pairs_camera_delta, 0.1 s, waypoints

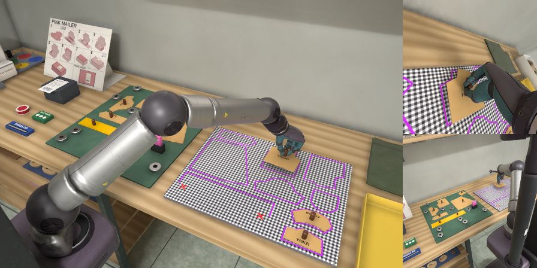R 291 60 1042, 1 79 62, 93 -23 28, 4, tips 15 36 124, 24 53 126, 6 57 125, -10 43 56, -22 42 51. Base. Camera 746, -1 -79 -61

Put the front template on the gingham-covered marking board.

position x=+0 y=+1 z=+1 rotation rx=+0.1 ry=+0.1 rz=-0.1 grip=-4 thumb thumb_x=+2 thumb_y=+13 thumb_z=-4 index index_x=-2 index_y=-6 index_z=-2 middle middle_x=+0 middle_y=-8 middle_z=-4 ring ring_x=+0 ring_y=+0 ring_z=+0 little little_x=+0 little_y=+0 little_z=+0 | base forward=+0 left=+0 turn_left=+0.0
